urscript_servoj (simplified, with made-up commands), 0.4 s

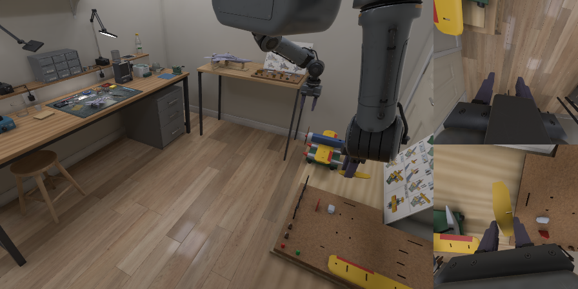R joints -3 15 -22 87 -48 -73 -69, 332 -161 949, 0 0 -100, -66 -75 0, 33. L joints 38 14 -21 36 -51 -59 -92, 565 273 991, 0 0 -100, -53 85 0, 48. Torso joints 757. Base. Camera -459 -547 1534, 41 73 -55, 87 -48 1
right: servoj([-0.0528, 0.2608, -0.3894, 1.5140, -0.8311, -1.2682, -1.2040])
right: rq_move(165)
left: servoj([0.6671, 0.2476, -0.3746, 0.6270, -0.8977, -1.0289, -1.6035])
left: rq_move(126)
set_torso([0.757])
set_base([0.000, 0.000, 0.0000])

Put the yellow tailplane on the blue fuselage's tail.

right: servoj([0.2165, 0.2189, -0.5125, 1.2935, -1.0156, -1.2151, -1.4687])
right: rq_move(172)
left: servoj([0.6677, 0.2473, -0.3740, 0.6255, -0.8980, -1.0288, -1.6040])
set_base([0.000, 0.000, 0.0001])
